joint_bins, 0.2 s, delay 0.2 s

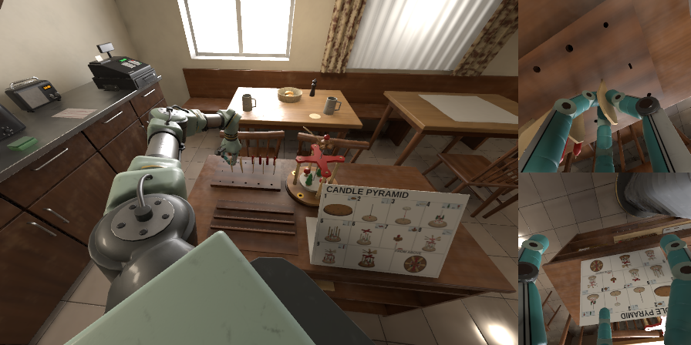R joints 105 45 -75 116 -121 138 114, 402 -204 391, 0 0 -100, 0 100 0, 142, tips 0 -82 147, 71 41 147, -71 41 147. L joints 78 72 -100 63 -113 86 100, 422 647 87, -6 7 -100, -69 72 10, 0, tips 0 10 147, 5 -5 146, -6 -4 146. Torso joints 449. Base. Head 48 44. Camera 81 63 668, 48 53 -70, 74 -67 0

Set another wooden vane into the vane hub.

128 128 128 128 128 128 128 255 128 128 128 128 128 128 128 128 128 133 128 134 116 136 133 119 0 128 128 128 128 128 128 128 128 128 128 128 128 128 128 128
